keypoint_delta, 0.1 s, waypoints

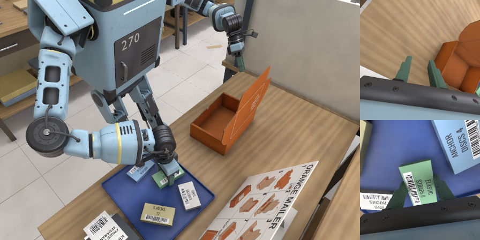R -50 782 458, 0 100 0, -57 0 82, 57. L 297 652 956, 30 86 -42, -33 -32 -89, 36. Base. Camera 1582, 0 73 69, 100 0 0

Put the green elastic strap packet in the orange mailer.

R500487500497500504503500496 L501500499499502502499501502 B500500500
